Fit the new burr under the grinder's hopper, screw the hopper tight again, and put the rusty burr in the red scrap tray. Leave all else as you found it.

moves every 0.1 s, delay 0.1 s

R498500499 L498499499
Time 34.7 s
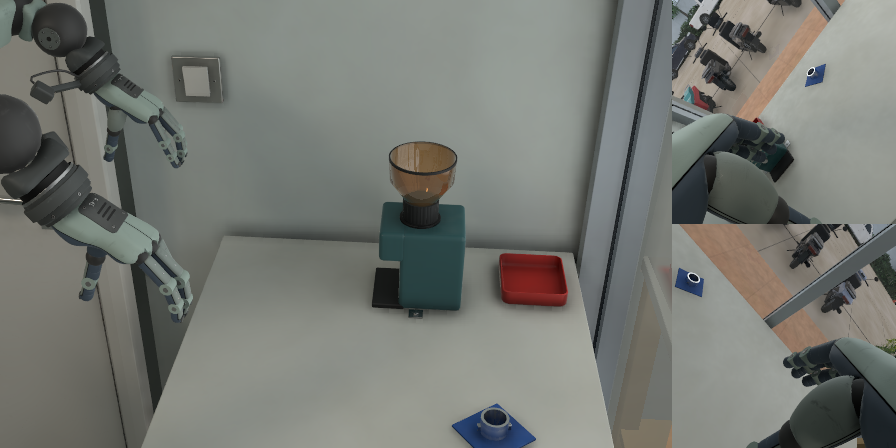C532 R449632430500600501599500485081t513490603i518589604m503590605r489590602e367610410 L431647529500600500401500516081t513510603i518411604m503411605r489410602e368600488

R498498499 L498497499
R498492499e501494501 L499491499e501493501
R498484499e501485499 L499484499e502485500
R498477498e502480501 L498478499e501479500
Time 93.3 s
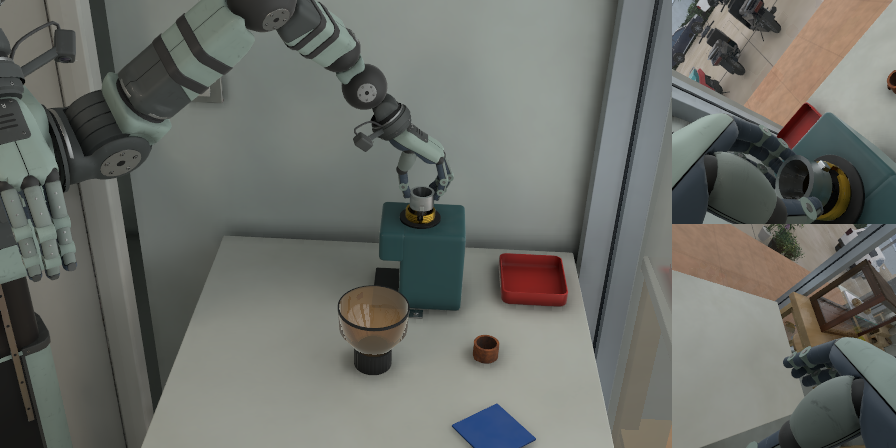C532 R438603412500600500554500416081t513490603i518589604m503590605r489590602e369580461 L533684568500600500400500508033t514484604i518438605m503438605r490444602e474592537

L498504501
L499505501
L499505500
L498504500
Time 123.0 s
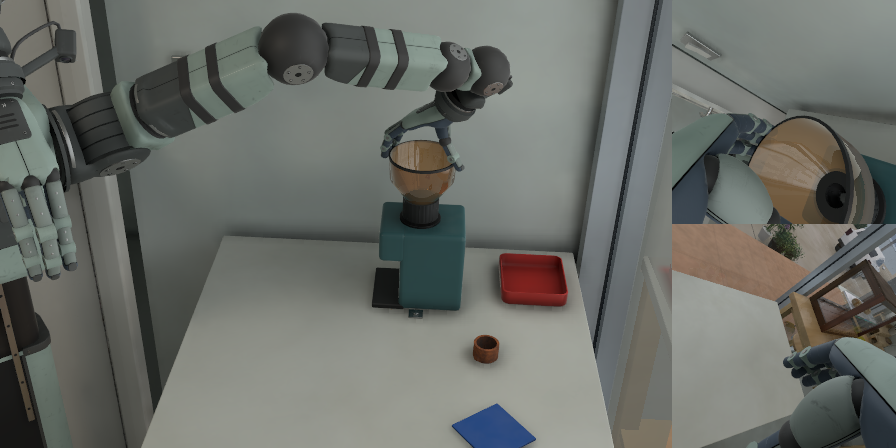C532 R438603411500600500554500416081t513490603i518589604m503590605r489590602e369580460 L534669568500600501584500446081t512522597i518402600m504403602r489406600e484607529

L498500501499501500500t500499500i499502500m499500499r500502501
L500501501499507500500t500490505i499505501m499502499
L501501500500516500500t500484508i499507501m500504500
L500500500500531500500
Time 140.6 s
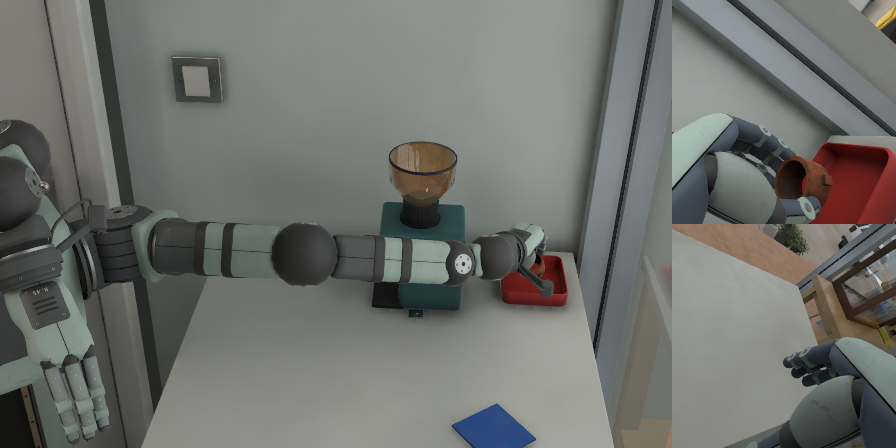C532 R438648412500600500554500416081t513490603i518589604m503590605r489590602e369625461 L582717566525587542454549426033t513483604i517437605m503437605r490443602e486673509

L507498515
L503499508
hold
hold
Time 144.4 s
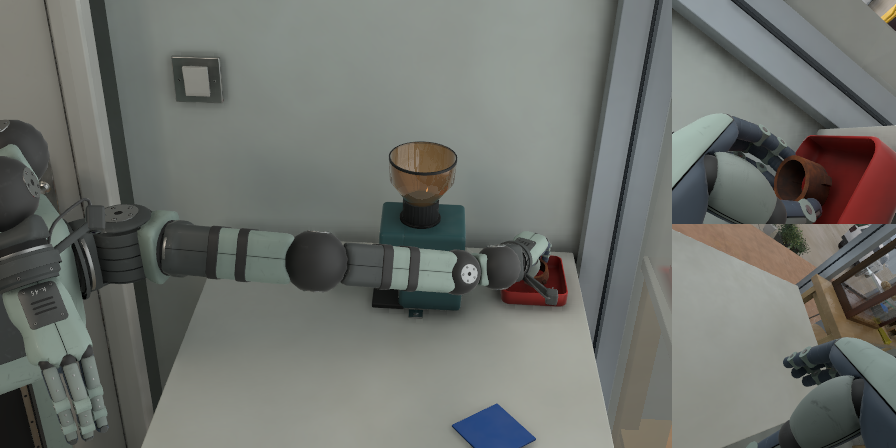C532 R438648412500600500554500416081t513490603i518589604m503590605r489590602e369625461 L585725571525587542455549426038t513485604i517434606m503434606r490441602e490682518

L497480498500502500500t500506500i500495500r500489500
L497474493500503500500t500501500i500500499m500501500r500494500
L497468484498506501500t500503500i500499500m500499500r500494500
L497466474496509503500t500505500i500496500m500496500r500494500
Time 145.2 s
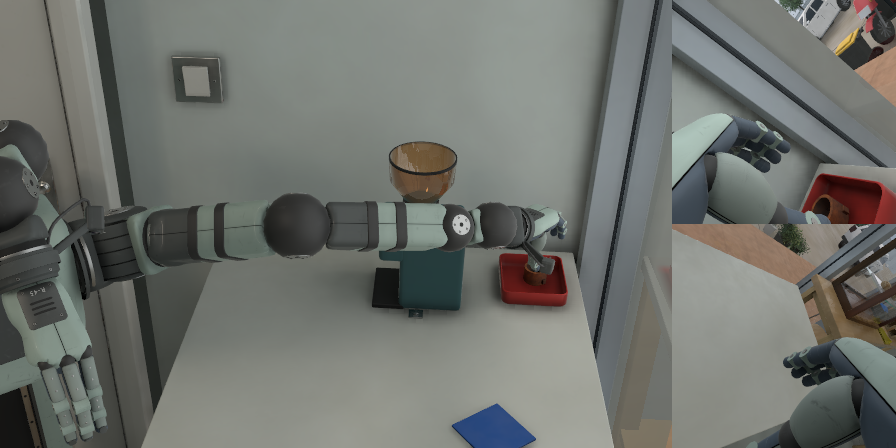C532 R438648412500600500554500416081t513490603i518589604m503590605r489590602e369625461 L584703553527592529436540434067t512500605i517420606m503420606r490420602e483660510

L498484479497508503500i500495500
L498488485497506502500
L498493492
L498496497
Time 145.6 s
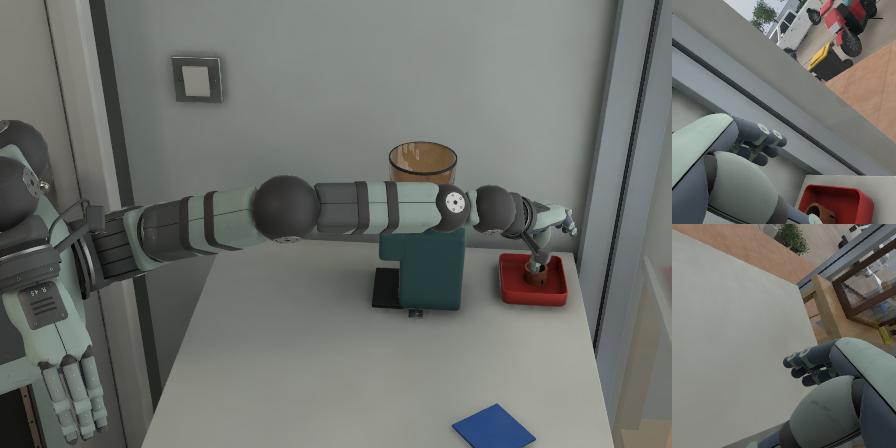C532 R438648412500600500554500416081t513490603i518589604m503590605r489590602e369626461 L584698546526594523429535438079t512506604i518415606m503415605r490415602e481655509

hold
hold
hold
hold
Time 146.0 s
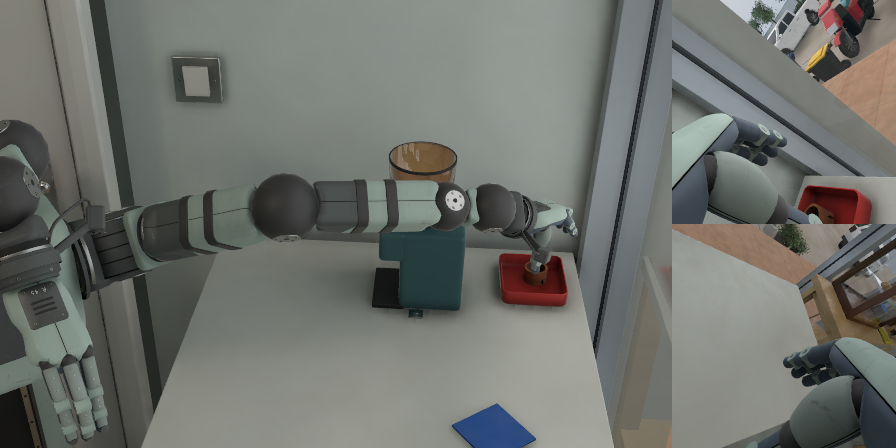C532 R438648412500600500554500416081t513490603i518589604m503590605r489590602e369626461 L584698546526594523429535438079t512506604i518415606m503415605r490415602e481655509

hold
hold
hold
hold
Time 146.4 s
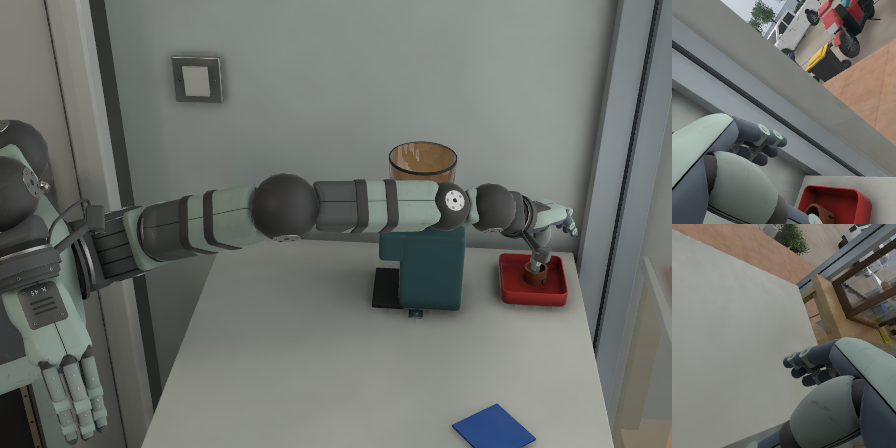C532 R438648412500600500554500416081t513490603i518589604m503590605r489590602e369625461 L584698546526594523430535438079t512506604i518415606m503415605r490415602e481655509

done
